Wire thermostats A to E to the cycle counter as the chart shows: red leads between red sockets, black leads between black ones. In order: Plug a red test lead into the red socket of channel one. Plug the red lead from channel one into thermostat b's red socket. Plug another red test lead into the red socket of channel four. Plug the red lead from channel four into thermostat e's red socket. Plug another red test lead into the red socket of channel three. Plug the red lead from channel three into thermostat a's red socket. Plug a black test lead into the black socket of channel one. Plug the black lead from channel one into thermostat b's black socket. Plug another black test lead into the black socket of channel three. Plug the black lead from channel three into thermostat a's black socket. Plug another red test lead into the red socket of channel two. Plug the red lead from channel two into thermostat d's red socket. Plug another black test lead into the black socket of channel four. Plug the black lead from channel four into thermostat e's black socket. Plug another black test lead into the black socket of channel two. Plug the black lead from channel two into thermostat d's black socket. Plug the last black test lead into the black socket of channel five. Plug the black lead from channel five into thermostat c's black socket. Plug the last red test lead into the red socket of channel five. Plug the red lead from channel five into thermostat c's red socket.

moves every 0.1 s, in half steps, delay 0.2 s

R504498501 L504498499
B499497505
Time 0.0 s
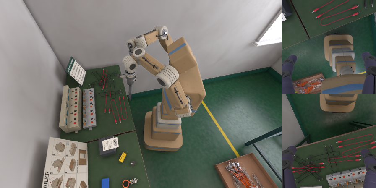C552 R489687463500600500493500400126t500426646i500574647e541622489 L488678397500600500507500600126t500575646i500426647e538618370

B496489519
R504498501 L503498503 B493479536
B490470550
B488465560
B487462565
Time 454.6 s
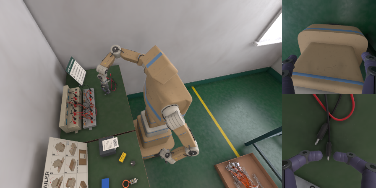C552 R418767458497600496580500439018t500481629i500515629e452671497 L560846332506596526406515468126t500575646i500426647e596739316

R502508501
hold
Ri500501501
hold
Rt500505501i500496501
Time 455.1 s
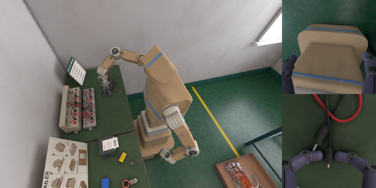C552 R418772458497600496579500439021t500481629i500518630e451674496 L560846332506596526406515468126t500575646i500426647e596739316

R502504501
hold
R504506501t500503501i500496501
Ri500496501
Ri500496501
Rt500503501i500496501
Ri500495500
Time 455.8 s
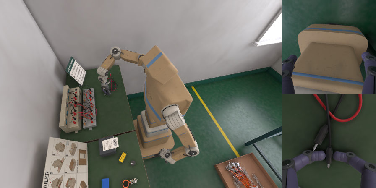C552 R418772458496600496579500439013t500486630i500514630e451674496 L560846332506596526406515468126t500575646i500426647e596739316

R504504501t500503500
R504496501t500499500i500498500
R503484503500498500500t500501499i500496498
R503452511498494506500t500504497i500493496
R500424519494488513500
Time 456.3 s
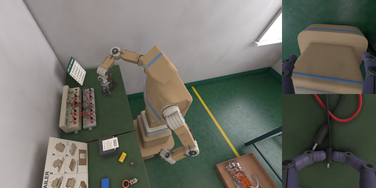C552 R418771458497600496580500439009t500487630i500512631e451674496 L560846332506596526406515468126t500575646i500426647e596739316

R501426523492486516500t500505498i500493497
R499438527492488516500t500505498e531470552
R501464517495492509500e520480530
hold
Ri500492496
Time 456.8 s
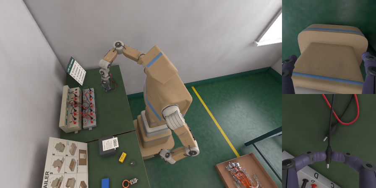C552 R417756463486599490584507447007t500487629i500511630e458666509 L560846332506596526406515468126t500575646i500426647e596739316

hold
R502496501
R501490504499498504500t500508496i500488493
R499472516497494509500t500513492i500481487
R499450529494490517500t500515490i500478484
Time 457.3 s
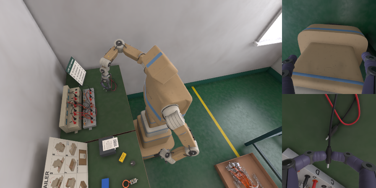C552 R417755464486598489585507448007t500488629i500511630e459665510 L560846332506596526406515468126t500575646i500426647e596738316

R498430544490486524500i500477484
R497418554491482528500
R498414558490480530500t500514491
R497416554492482531500
R497414554492484531500
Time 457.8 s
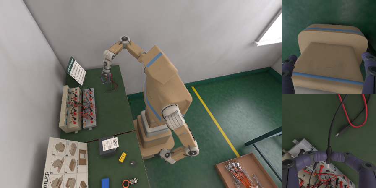C552 R416740473470593481588519457005t500489629i500510630e471663526 L560846332506596526406515468126t500575646i500426647e596738316

R497412554493484534500
R497414554495486534500
R495412553495486534500
R496412549497488535500
R497410547497490535500
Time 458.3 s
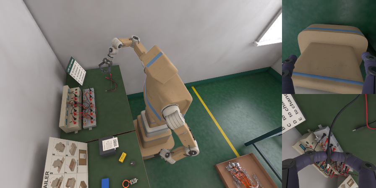C552 R414717487447579468584543468005t500489629i500510630e491673542 L560846332506596526406515468126t500575646i500426647e596739316

R497406547499490535500
R497406547499490535500
R498402546500492538500
R496400543500494538500
R498402539503496537500
